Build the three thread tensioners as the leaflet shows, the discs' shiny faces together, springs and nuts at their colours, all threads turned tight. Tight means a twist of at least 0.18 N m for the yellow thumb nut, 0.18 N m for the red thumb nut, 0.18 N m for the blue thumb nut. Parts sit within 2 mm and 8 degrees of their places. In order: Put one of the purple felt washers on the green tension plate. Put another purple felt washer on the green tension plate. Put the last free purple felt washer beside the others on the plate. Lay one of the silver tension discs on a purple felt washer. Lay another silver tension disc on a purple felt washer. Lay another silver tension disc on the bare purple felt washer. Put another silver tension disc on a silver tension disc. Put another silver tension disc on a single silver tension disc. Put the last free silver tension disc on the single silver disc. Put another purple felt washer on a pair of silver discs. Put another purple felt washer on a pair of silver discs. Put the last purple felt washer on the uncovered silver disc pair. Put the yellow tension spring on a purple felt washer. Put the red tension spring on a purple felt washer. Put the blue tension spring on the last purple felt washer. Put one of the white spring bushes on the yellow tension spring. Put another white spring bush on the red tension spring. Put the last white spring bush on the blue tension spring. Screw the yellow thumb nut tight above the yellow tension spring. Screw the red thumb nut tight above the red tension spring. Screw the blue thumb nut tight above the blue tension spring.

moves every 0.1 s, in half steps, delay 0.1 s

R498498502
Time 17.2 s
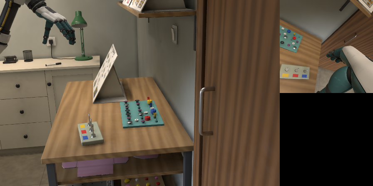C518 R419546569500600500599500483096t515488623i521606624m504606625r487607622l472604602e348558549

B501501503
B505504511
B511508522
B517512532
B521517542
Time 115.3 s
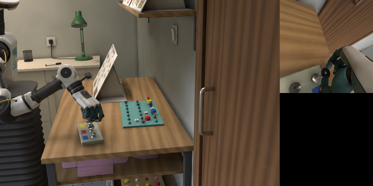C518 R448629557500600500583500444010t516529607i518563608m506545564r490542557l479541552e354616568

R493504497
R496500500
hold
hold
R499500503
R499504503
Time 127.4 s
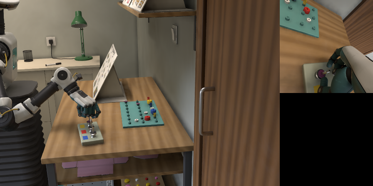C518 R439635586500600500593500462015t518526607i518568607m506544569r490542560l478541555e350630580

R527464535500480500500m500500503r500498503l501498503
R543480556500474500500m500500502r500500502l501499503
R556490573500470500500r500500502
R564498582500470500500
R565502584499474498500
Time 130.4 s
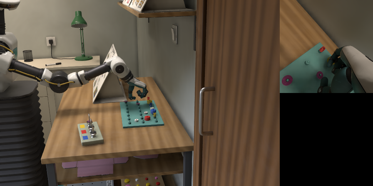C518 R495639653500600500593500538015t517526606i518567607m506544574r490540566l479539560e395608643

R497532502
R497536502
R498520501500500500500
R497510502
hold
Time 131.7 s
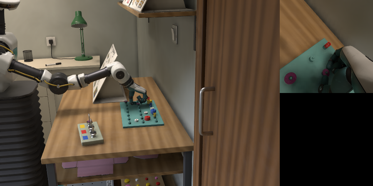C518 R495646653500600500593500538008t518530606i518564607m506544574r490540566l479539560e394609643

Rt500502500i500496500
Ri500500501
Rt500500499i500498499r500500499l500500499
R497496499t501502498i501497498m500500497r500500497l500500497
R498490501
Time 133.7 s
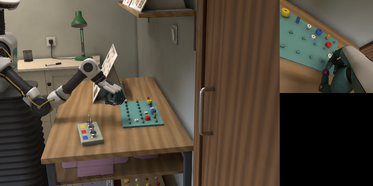C518 R465630606500600500599500483006t518532606i518561608m507545564r490542557l478541552e378630615

R442490409501524502500
R439492408501526502500
R441496412500530500500
R443498413500532500500
R455500434500524500500
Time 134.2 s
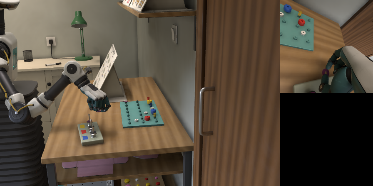C518 R450629581500600500592500460006t518532606i518561608m507545564r490542557l478541552e362628586

R469502455498516501500
R485502481
R495498496500502500500
hold
hold
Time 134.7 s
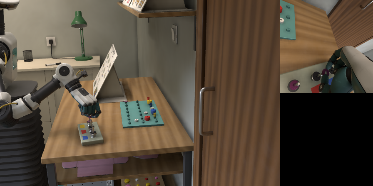C518 R443630571500600500586500449006t518532606i518561608m507545564r490542557l478541552e352622572

R497500502
R497506502
R499510503
R499510503
hold
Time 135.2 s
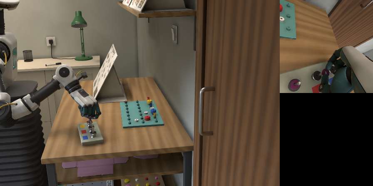C518 R443632571500600500586500449006t518532606i518561608m507545564r490542557l478541552e351622572

hold
R498496501
hold
R498500501
R497510502
R498520504
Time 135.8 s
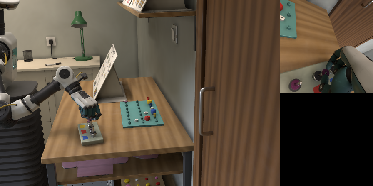C518 R443633571500600500586500449006t518532606i518561608m507545564r490542557l478541552e351623573

R499528503
R498528501
R498522501
R498512501
hold
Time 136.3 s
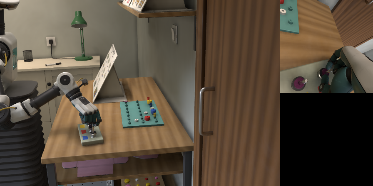C518 R443640571500600500586500449006t518532606i518561608m507545564r490542557l478541552e349626574

hold
hold
hold
Rt500502499i500498499
R499494503t499500500i500499500
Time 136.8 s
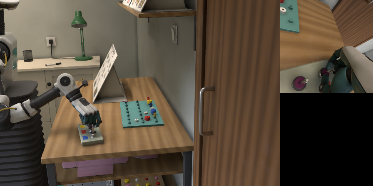C518 R443641571500600500586500449006t518532606i518561608m507545564r490542557l478541552e348626575

Rt500497500i500502500
R498492501t500495500i500505500
R497482502t500494501i499506500m500499503r500500502l500500502
R497466502t500497500m500499505r501498503l501498503
R499452503m500500506r500499506l501498503
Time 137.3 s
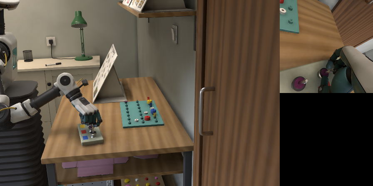C518 R443640571500600500586500449013t517527607i518565608m507545565r490542558l478541552e349625574

R499446503m500500506l500499502
R502454506500490500500m500500505r500500504l500500502
R503466512500478500500l500500502
R507478519500468500500m500500502r500500502
R513486525500462500500r500500502l500500502
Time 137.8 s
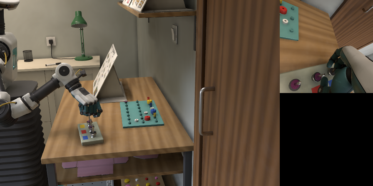C518 R444629572500600500589500455014t517526606i517567608m507544573r490540564l478540556e352620570

R517492530500460500500
R518498536500462500500l500500502
R520502539500462500500l501500501
R522506543502460499500
R522510543502460499500l501500501
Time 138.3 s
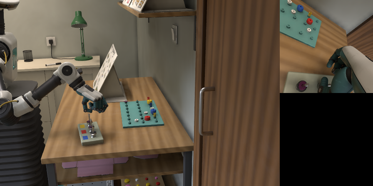C518 R448628580499600500599501489014t517526606i517567608m507544574r490540566l478539559e355620572

R521514541500460500500
R522516543499460498500
R521518541499462498500
R517520539500462500500
R516520533502462499500
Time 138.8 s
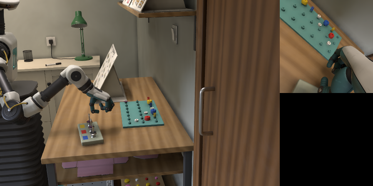C518 R455633590500600500597500525014t517526606i517567608m507544574r490540566l479539560e362624581

R511518524502470499500
R506512517500480500500
R501506509500490500500
R500498504
R498496501
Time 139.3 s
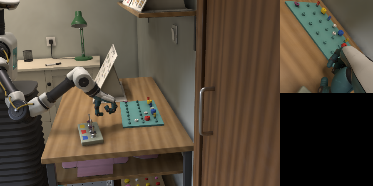C518 R458638596500600500588500547014t517526606i517567608m507544574r490540566l479539560e366625586

hold
hold
B499498507
B498494520
B497490535
B497487548
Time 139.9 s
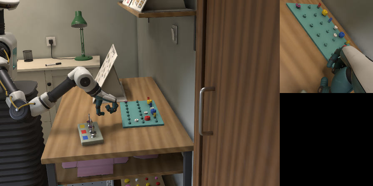C518 R459638599500600500587500549014t517526606i517567608m507544574r490540566l479539560e368625586

B496484559
B496482566
B495480573
B495479575
B495479575
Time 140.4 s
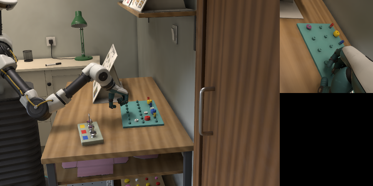C518 R471638625500600500574500567014t517526606i517567608m507544574r490540566l479539560e385625593

B496480571
B496483563
B496485553
B497489541
B498493528
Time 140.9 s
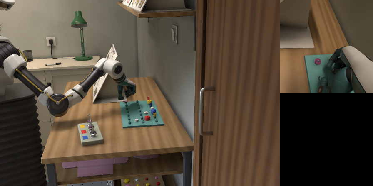C518 R478638657499600500555500583014t517526606i517567608m507544574r490540566l479539560e402625605

B499496513
hold
hold
hold
hold
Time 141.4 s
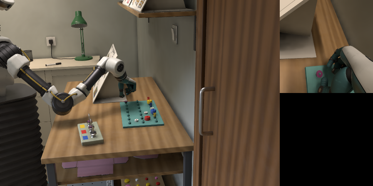C518 R478638663500600500551500586014t517526606i517567608m507544574r490540566l479539560e405625607

R498498502
R500502504
R500504506
R500502506500498498500
hold
hold
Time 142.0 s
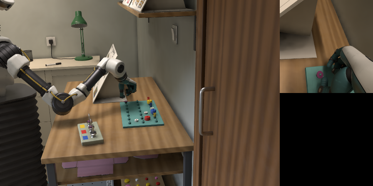C518 R478639664500600500551500586014t517526606i517567608m507544574r490540566l479539560e405625609

hold
hold
hold
R496496502
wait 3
R498514500
R498532500
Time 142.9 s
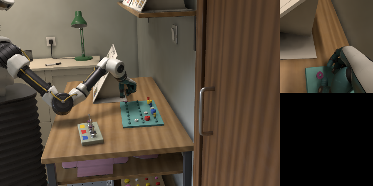C518 R478639664500600500550500586014t517526606i517567608m507544574r490540566l479539560e405626609

R496534500
R496522500
R498510500
hold
hold
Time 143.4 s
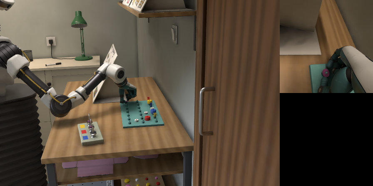C518 R478646664500600500550500586014t517526606i517567608m507544574r490540566l479539560e402628609

hold
Rt500505500i500495500
hold
hold
Rt500502500i501495500
Rt500501500i501495500
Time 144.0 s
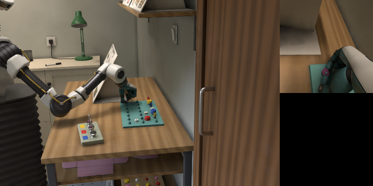C518 R478646664500600500550500586007t517531607i518563608m507544574r490540566l479539560e402628609

Rt500498500i501495500
Rt500500499i500499499
R496498500t500503498i500498498m500500497r500500497l500500497
R496494500
R498486500t501504498i501496498m500500497r500500497
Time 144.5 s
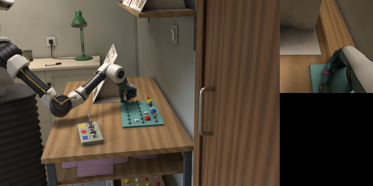C518 R478646664500600500550500586006t517531606i518561608m507544573r490540565l479539558e402628609

R498476498500504500500t500503499i501495498m500500497r500500497l501500498
R500470494500510500500m500500497r500500497l501500498
R502468488500518500500m500500497l500500498
R503466478500530500500m500500497r500500497l500500498
R505468468500536500500
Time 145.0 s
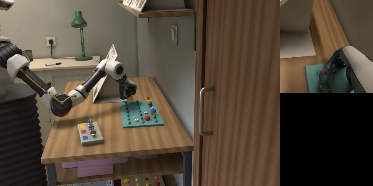C518 R479640662500600500559500581006t518532607i518561608m507544568r490540561l479540555e403627607

R509466460500538500500m500500497r500501498l500501498
R513468454500538500500
R513470448500538500500
R513472444498536500500r500501499l500501499
R515472440498538500500
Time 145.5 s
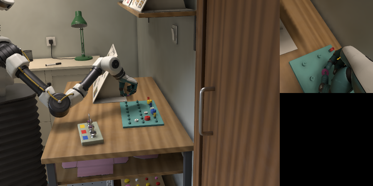C518 R482633650500600501583500556006t518532607i518561608m507544565r490541559l478541553e404623599

R517476440500538500500
R517478440500538500500
R515482440500538500500
R513486444500538500500
R513490448498536500500
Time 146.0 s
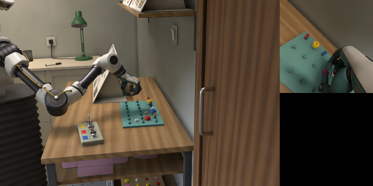C518 R487628634500600501597500524006t518532607i518561608m507544565r490541558l478541552e404617588

R511496452498536500500
R509500460498534500500
R505502472500524500500
R502502486500514500500
R500500494
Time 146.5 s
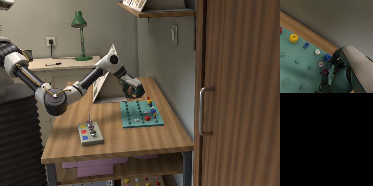C518 R490628624500600500600500496006t518532607i518561608m507544565r490541558l478541552e404615585

hold
hold
hold
B500501497
B501504487
B503508473
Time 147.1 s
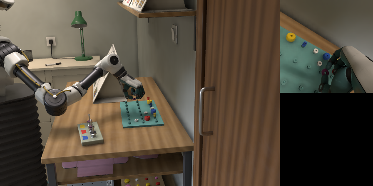C518 R490629622499600500600501495006t518532607i518561608m507544565r490541558l478541552e403615585

B504511459
R496494502 B505515446
B506518437
B507520429
B507521425
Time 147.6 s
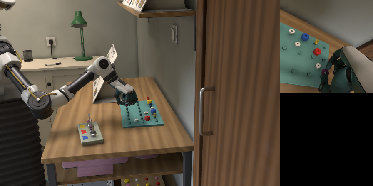C518 R479629597500600500597500476006t518532607i518561608m507544565r490541558l478541552e390615577

B507521425
B507520427
B507518433
B506516441
B504513452
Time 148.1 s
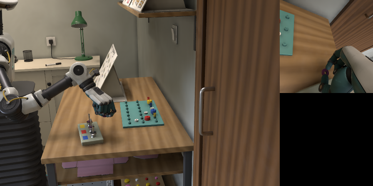C518 R457629565500600500588500452006t518532607i518561608m507544565r490541558l478541552e364615569

B503509467
B502505481
hold
hold
hold
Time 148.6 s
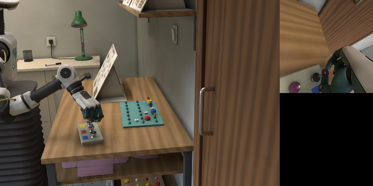C518 R448629556500600500583501445006t518532607i518561608m507544565r490541558l478541552e354615568

hold
hold
R497500502
R493504500
R493504500500502500500
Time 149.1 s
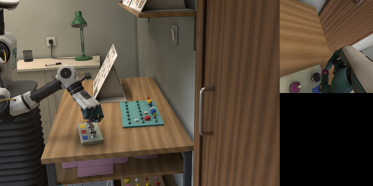C518 R448629556500600500583500445006t518532607i518561608m507544565r490541558l478541552e354615568

hold
hold
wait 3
R497496499
hold
hold
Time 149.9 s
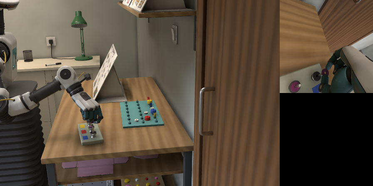C518 R447630556500600500583501444006t518532607i518561608m507544565r490541558l478541552e352615567

hold
R498500501
R497506499
R496510500
R498508501499500498500
R499504503
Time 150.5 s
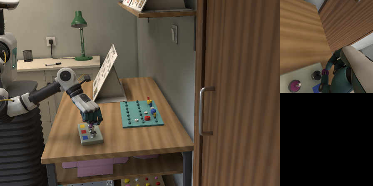C518 R447632556500600500583501444006t518532607i518561608m507544565r490541558l478541552e352615567

hold
hold
hold
R497508502
R497522502
R498530501
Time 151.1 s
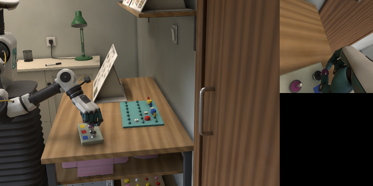C518 R447634556500600500583500444006t518532607i518561608m507544565r490541558l478541552e351616567

R498528501
R498520501
R498510501
hold
R498500504
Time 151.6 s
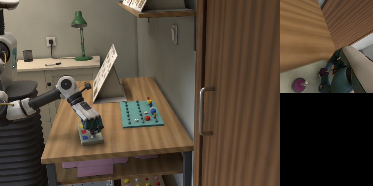C518 R447641556500600500583500444006t518532607i518560608m507544565r490541558l478541552e349619569

hold
hold
R498494501t499502499i501496498r500501500
Rt499501499i500499499
R498494501t500499500i500501500r500499500
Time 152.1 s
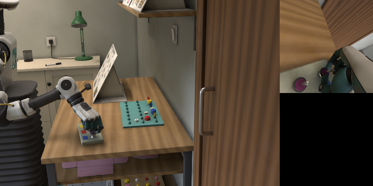C518 R447641556500600500583500444006t518532607i518561608m507544565r490541558l478541552e349619569

R498492501t500496500i499503500r500499500
R498480501t500494501i499505500
R498466501i499506500m500499504r500500503l500499502
R497452502t500498500m500500506r500499504l501497503
R501446502m500499507l501498505
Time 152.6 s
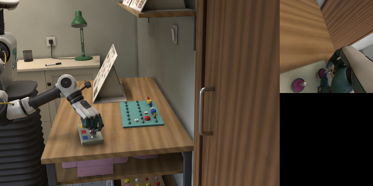C518 R447638556500600500583500444013t518526607i517565608m507544565r491541558l478541552e350617568

R519452488m500500506
R541466474r500500502l500500503
R558492464l500500503
R567512460r500500502l500500502
R569526456r499500502
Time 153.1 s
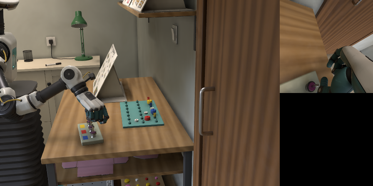C518 R454629551500600501583500444014t518526607i517567608m507543574r491540563l479539558e362616573

R566530458
R551528468r500500502
R534522479
R515510490r500500501
hold
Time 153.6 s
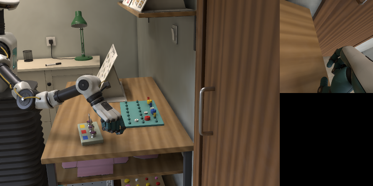C518 R470637541500600501583501444014t518526607i517568608m507543574r490540566l479539559e379611585

R498496501
hold
hold
B500498508
B499494522
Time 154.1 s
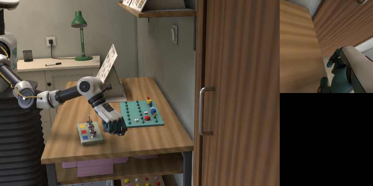C518 R471637541500600500583500444014t518526607i517568608m507543574r490540566l479539559e379611585

B499490539
B499486552
B499483562
B498482568
B498482571
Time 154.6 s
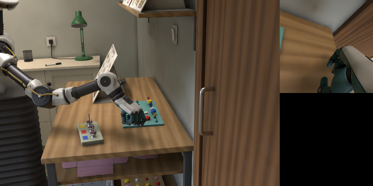C518 R492637565500600500591500459014t518526607i517568608m507543574r490540566l479539559e392611592

B499482570
B499483564
B499486554
B499489542
B499493527
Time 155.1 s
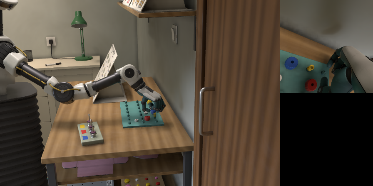C518 R513637602500600500598500481014t518526607i517568608m507543574r490540566l479539559e410611606

B499497512
hold
hold
hold
hold
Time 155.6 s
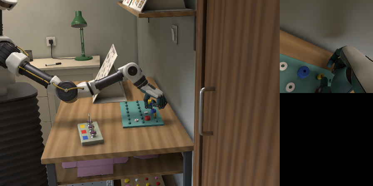C518 R515637607500600500599500485014t518526607i517568608m507543574r490540566l479539559e413611609

hold
hold
hold
R494498499
R494502497
R492504497500502500500
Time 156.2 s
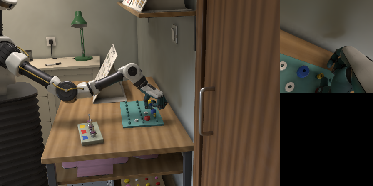C518 R515638607500600500599500485014t518526607i517568608m507543574r490540566l479539559e413611608

hold
R496498498
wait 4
R496496502
hold
hold
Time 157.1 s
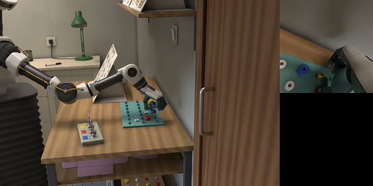C518 R514639607500600500599500484014t518526607i517568608m507543574r490540566l479539559e412612608

R496498500t499501500i500498500
R496512500t500502499i501498499
R496526500t500504498i501496498m500500498r500501498l500500498
R496528500t500501499i500499499m499500500r500501500l500500501
R496518502t500502499i500497499m500500499r500500499l500500499
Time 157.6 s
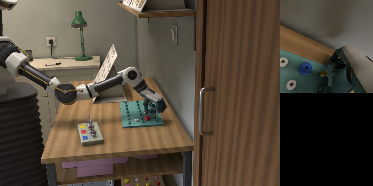C518 R514643607500600500599500484010t517529606i518565607m507543573r490540565l479539558e411613608

R496508502t500502500i500497500m500500497r500500497l501501498
Rt500500501i500500501m500500501r500500501l501500500
Rr500500502
Rt500499501m500500502r500500502l500500502
Rt500504500i500495500m500501501r500500501l500500501
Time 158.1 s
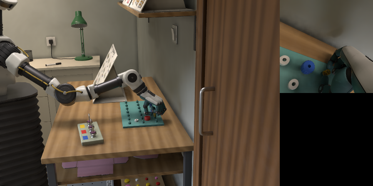C518 R514645607500600500599500484009t517529606i518564608m506543573r490540566l479539559e411614608

Rt500505500i500495500
hold
Rt500503500i500495500
hold
Rt500498500i500499500
